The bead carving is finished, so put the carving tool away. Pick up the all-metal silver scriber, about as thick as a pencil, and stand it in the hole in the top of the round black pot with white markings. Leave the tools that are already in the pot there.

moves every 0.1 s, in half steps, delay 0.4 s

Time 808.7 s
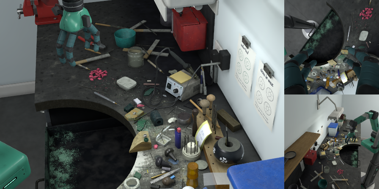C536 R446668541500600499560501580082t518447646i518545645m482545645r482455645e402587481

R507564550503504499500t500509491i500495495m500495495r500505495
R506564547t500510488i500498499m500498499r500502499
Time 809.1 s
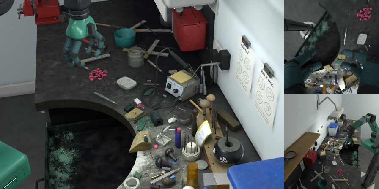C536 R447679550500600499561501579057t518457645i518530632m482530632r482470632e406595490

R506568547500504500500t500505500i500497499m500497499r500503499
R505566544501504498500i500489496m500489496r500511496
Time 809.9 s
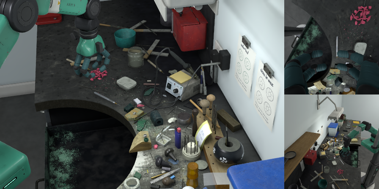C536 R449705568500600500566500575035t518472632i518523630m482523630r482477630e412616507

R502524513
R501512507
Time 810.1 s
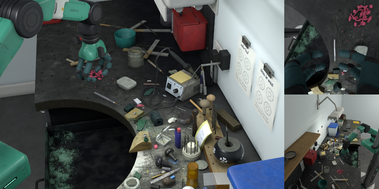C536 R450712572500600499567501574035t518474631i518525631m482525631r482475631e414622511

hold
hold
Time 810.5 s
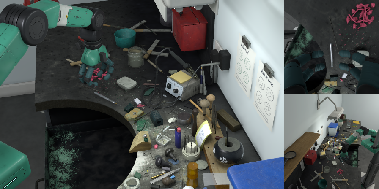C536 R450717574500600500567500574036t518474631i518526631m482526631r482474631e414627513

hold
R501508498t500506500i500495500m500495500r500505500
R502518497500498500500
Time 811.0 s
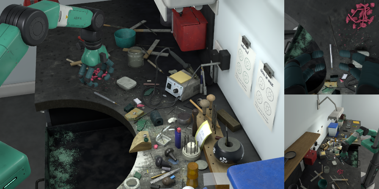C536 R450717574500600500568500574036t518474631i518526631m482526631r482474631e414627513

R502536497t500502500i500496500m500496500r500504500
R501536498t500502500
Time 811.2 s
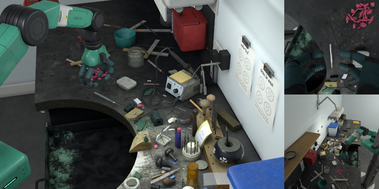C536 R450718574500600500567500574028t518478631i518522631m482522631r482478631e415628514

R501538498t500501500i500499500m500499500r500501500
R501538498t500501499i500496498m500496498r500504498
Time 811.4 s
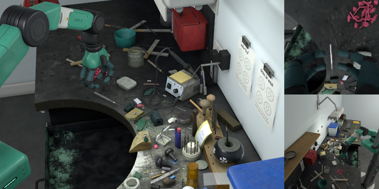C536 R451721574500600500567500574025t518480631i518521631m482521631r482479631e415629514

R500532500t500502500i500499500m500499500r500501500
R500526500t500501499i500497499m500497499r500503499
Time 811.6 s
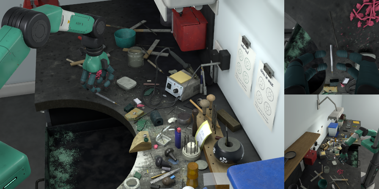C536 R451724573500600500566500575021t518481631i518518631m482518631r482482631e416631514

R500520500t500501501i500501501m500501501r500499501
R500514500
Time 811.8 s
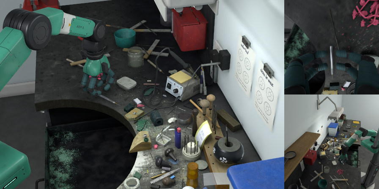C536 R451728573500600500566500575020t518482631i518517631m482517631r482483631e416633515

hold
Ri500503502
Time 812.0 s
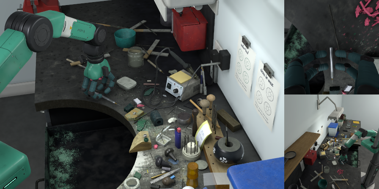C536 R451731573500600500566500575017t518483630i518516630m482516630r482484630e416634516

hold
Rt500505500i500497502m500495500r500505500
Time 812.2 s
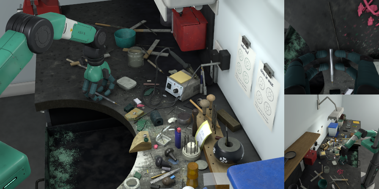C536 R451732573500600500566500575015t518483630i518514629m482516630r482484630e417635516

hold
Rt500505500
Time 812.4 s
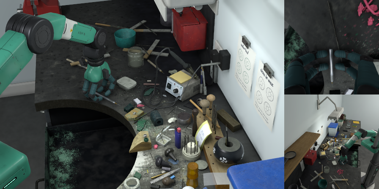C536 R451732573500600500566500575015t518483631i518515629m482516630r482484630e417635516

Rt500504500i500497501m500495500r500505500
Ri500497501m500495500
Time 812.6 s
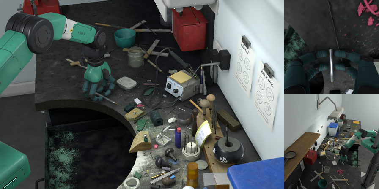C536 R451732573500600500566500575015t518483631i518515629m482516630r482484630e417635516

Rt500498500i500501501m500500501r500500501
Rt500500499i500498499m500498498r500502498
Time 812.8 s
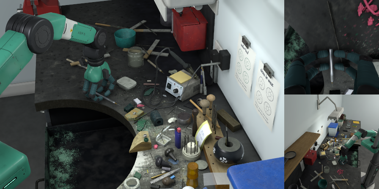C536 R451732573500600500566500575008t518488630i518512629m482512630r482488630e417635516

Rt500502498i500496498m500496497r500505497
hold
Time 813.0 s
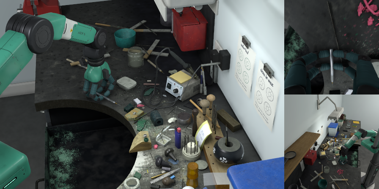C536 R451732573500600500566500575005t518489630i518511630m482511630r482489630e417635516

R498506499500498500500t500502499i500497499r500504498
hold
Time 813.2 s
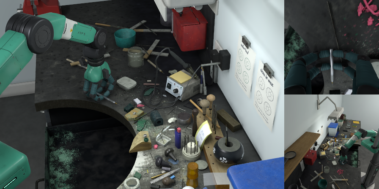C536 R451732573500600500566500575006t518488630i518510629m482510630r482489630e417635516

hold
hold
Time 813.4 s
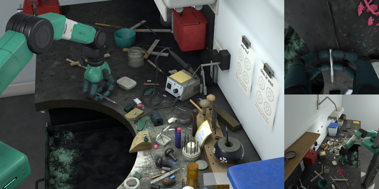C536 R451733573500600500566500575004t518489630i518509629m482510630r482490630e417635516

R500494500t500502499i500497499m500495498r500505498
R501480498500502500500t500504498i500493497m500492496r500508496
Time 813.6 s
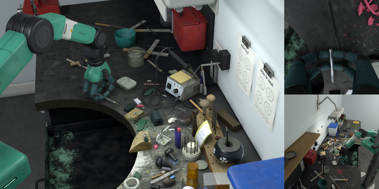C536 R451733573500600501566500576004t518489630i518509629m482510630r482490629e417634516

R505456491501504498500t500505497m500491495
R508438482505510496500r500509495
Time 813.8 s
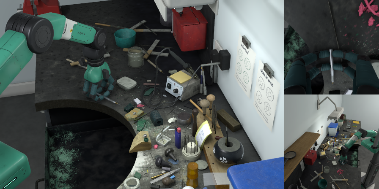C536 R451733573500600501565499576004t518489629i518509629m482510630r482490629e417634516

R515420465510518494500i500493496
R521412450517526491500t500504498i500492495m500492496
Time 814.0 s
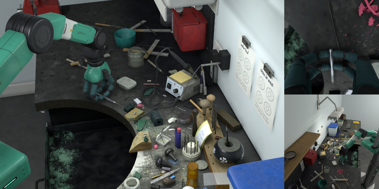C536 R451732573500600500565500576004t518490629i518509629m482510630r482490630e416634515

R531410433520532488500
R537412418523538488500
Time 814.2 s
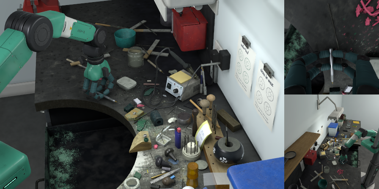C536 R451727572501600501567499574003t518490629i518509629m482509629r482490630e416628513

R544418410526540487500
R547426407527542485500
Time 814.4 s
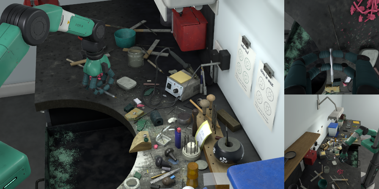C536 R454717567504600507573492568003t518490629i518509629m482509629r482490630e415618508

R549434408527542485500
R551440409527542485500
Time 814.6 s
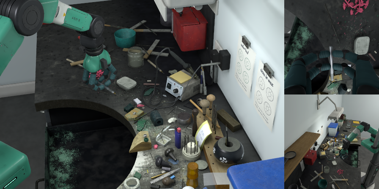C536 R456711562508599512579486560003t518490629i518509629m482509630r482490630e414607499

R554444409528544486500
R556448408528544486500
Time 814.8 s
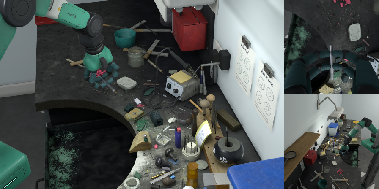C536 R462701551517596521587475543003t518490629i518509629m482509630r482490630e412598490

R560452410529544484500
R559458416529540484500
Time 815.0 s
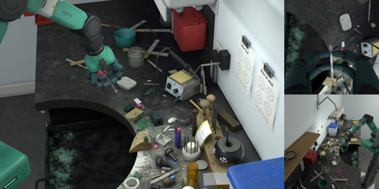C536 R467695543525593527590467528003t518490629i518509629m482509630r482490630e410591481

R545470436523532488500
R531480458514520492500
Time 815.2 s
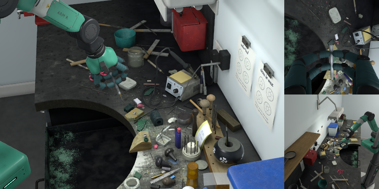C536 R473690534534589531592461511003t518490629i518509629m482509630r482490630e409586474

R523488472508514493500
R521490475507512495500
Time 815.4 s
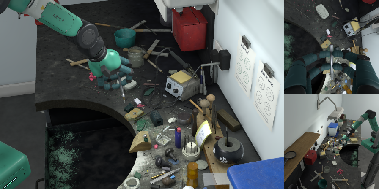C536 R478686527541585534590457497003t518490629i518509629m482509630r482490630e408583468

R521490475509512496500
R520490472510514494500
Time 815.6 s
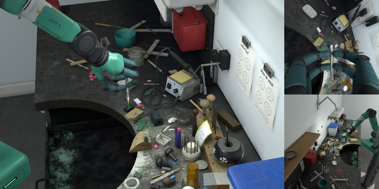C536 R482683521548580536588455485003t518490629i518509629m482509630r482490630e407582465

R524488470511516492500
R542480450519524487500
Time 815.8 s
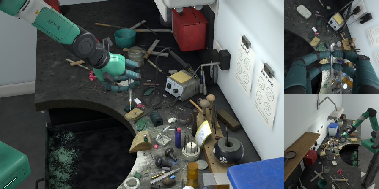C536 R484682519551578536586453479003t518490629i518509629m482509630r482490630e407582464

R559474432528534483500
R569472422534540480500
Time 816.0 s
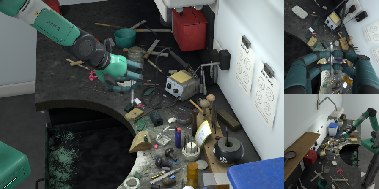C536 R486681517553577536585453475003t518490629i518509629m482509630r482490630e407581462

R573474424535540478500t500503499i500491494
R574476429535540478500
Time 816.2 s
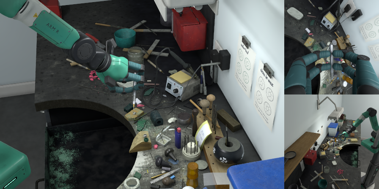C536 R490679512559572537580452465003t518490629i518509629m482509630r482490630e407581460

R576480435533542477500
R575484444533544477500
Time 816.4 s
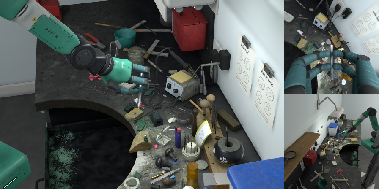C536 R497676504568564536572452450003t518490629i518509629m482509630r482490630e408581458

R574486450533544475500
R573490456531546474500
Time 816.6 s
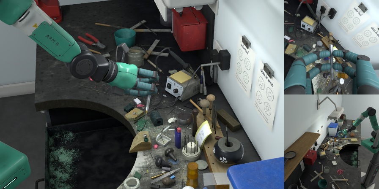C536 R504673497577554533561454435003t518490629i518509629m482509630r482490630e411582456

R573494461531546474500
R576498467529546473500
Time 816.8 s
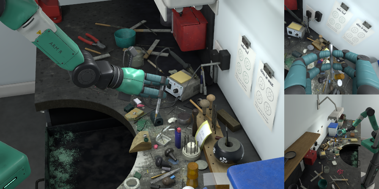C536 R512671491585545527547458422003t518490629i518509629m482509630r482490630e415584456

R577502472528546470500
R579508478528546470500
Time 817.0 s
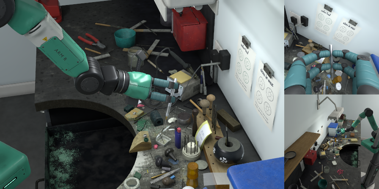C536 R517670488590537521535462414003t518490629i518509629m482509630r482490630e420587458

R581512483527546472500
R580518492525542475500
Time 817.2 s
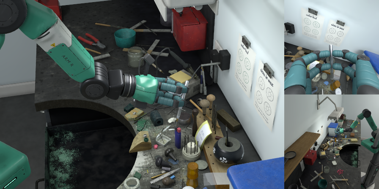C536 R527669482597525507514471405003t518490629i518509629m482509630r482490630e426592461

R578524500524538481500
R568532506523530488500
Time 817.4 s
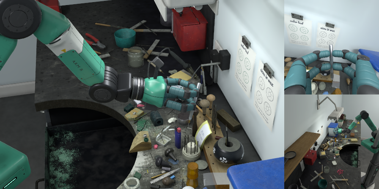C536 R534669479599516493497480402003t518490629i518509629m482509630r482490630e432598465

R556536511517520494500
R541532509509510496500
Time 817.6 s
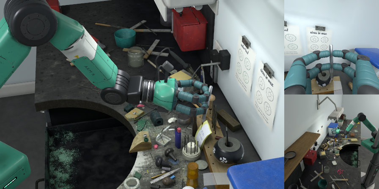C536 R542670477598508480481489402003t518490629i518509629m482509630r482490630e438606469

R528526507
hold
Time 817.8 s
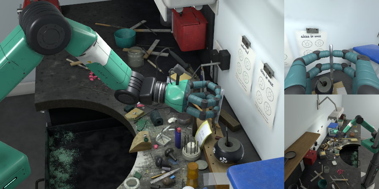C536 R548672477596506472472496404003t518490629i518509629m482509630r482490630e443615473

R503506502
Ri500491493m500493497r500510494
